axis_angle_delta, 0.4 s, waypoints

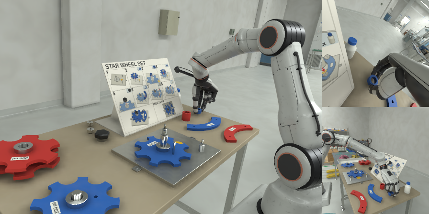R 648 -309 32, 1 0 -100, 25 -97 1, 30, tips 21 41 176, 34 94 178, 8 91 178, -14 58 81, -31 59 73. Base. Camera -69 711 447, 66 -68 -33, -69 -72 10

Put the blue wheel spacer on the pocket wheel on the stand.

position: -2.3 5.3 4.8; rotation: 0.00 0.00 1.00 2.0; gripper: 1.5; thumb: 0.2 2.7 -0.8; index: -0.2 -1.4 -0.4; middle: 0.0 -1.3 -0.5; ring: -0.1 0.3 -0.2; little: 0.0 0.1 -0.1
